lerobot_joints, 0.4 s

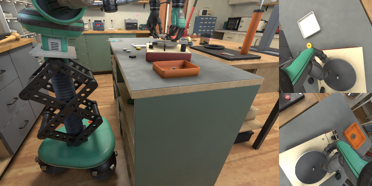R joints 111 45 -97 78 98 -94 121, 581 -217 978, -3 59 -80, 2 -80 -59, 31, tips 15 24 124, 24 70 126, 6 70 126, -10 40 65, -21 39 59. L joints 101 4 -82 59 89 -96 149, 577 -79 976, 4 -64 -77, 5 -77 64, 30, tips 15 -24 124, 24 -70 125, 6 -70 125, -10 -40 64, -22 -39 56. Torso joints 216. Base. Camera 72 -900 1057, 37 80 -47, 91 -41 1
{"right_j1.pos": 111.3, "right_j2.pos": 44.5, "right_j3.pos": -97.3, "right_j4.pos": 78.3, "right_j5.pos": 98.1, "right_j6.pos": -93.8, "right_j7.pos": 121.5, "right_grip.pos": 32, "right_thumb_x.pos": 14.8, "right_thumb_y.pos": 24.2, "right_thumb_z.pos": 124.4, "right_index_x.pos": 23.9, "right_index_y.pos": 69.8, "right_index_z.pos": 125.8, "right_middle_x.pos": 5.9, "right_middle_y.pos": 70.0, "right_middle_z.pos": 125.7, "right_ring_x.pos": -9.9, "right_ring_y.pos": 40.2, "right_ring_z.pos": 65.2, "right_little_x.pos": -21.3, "right_little_y.pos": 39.1, "right_little_z.pos": 58.9, "left_j1.pos": 101.3, "left_j2.pos": 4.0, "left_j3.pos": -81.8, "left_j4.pos": 58.9, "left_j5.pos": 89.0, "left_j6.pos": -96.3, "left_j7.pos": 148.8, "left_grip.pos": 32, "left_thumb_x.pos": 14.9, "left_thumb_y.pos": -24.5, "left_thumb_z.pos": 124.1, "left_index_x.pos": 23.6, "left_index_y.pos": -69.7, "left_index_z.pos": 125.4, "left_middle_x.pos": 6.1, "left_middle_y.pos": -69.9, "left_middle_z.pos": 125.4, "left_ring_x.pos": -9.8, "left_ring_y.pos": -40.2, "left_ring_z.pos": 63.7, "left_little_x.pos": -21.7, "left_little_y.pos": -39.1, "left_little_z.pos": 56.5, "t1.pos": 215.6, "forward.pos": 0.0, "left.pos": 0.0, "turn_left.pos": 0.0}

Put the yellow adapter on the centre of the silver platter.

{"right_j1.pos": 112.4, "right_j2.pos": 44.1, "right_j3.pos": -96.4, "right_j4.pos": 77.4, "right_j5.pos": 98.5, "right_j6.pos": -95.7, "right_j7.pos": 121.2, "right_grip.pos": 32, "right_thumb_x.pos": 15.0, "right_thumb_y.pos": 24.3, "right_thumb_z.pos": 124.7, "right_index_x.pos": 23.9, "right_index_y.pos": 69.7, "right_index_z.pos": 125.8, "right_middle_x.pos": 5.9, "right_middle_y.pos": 69.9, "right_middle_z.pos": 125.7, "right_ring_x.pos": -9.9, "right_ring_y.pos": 40.3, "right_ring_z.pos": 65.4, "right_little_x.pos": -20.8, "right_little_y.pos": 39.3, "right_little_z.pos": 59.2, "left_j1.pos": 102.6, "left_j2.pos": 3.5, "left_j3.pos": -80.7, "left_j4.pos": 57.9, "left_j5.pos": 89.5, "left_j6.pos": -97.9, "left_j7.pos": 148.4, "left_grip.pos": 32, "left_thumb_x.pos": 15.1, "left_thumb_y.pos": -24.2, "left_thumb_z.pos": 124.0, "left_index_x.pos": 23.6, "left_index_y.pos": -69.2, "left_index_z.pos": 125.6, "left_middle_x.pos": 6.0, "left_middle_y.pos": -69.0, "left_middle_z.pos": 124.6, "left_ring_x.pos": -9.8, "left_ring_y.pos": -40.0, "left_ring_z.pos": 65.3, "left_little_x.pos": -21.5, "left_little_y.pos": -39.1, "left_little_z.pos": 59.7, "t1.pos": 215.4, "forward.pos": 0.0, "left.pos": 0.0, "turn_left.pos": 0.0}
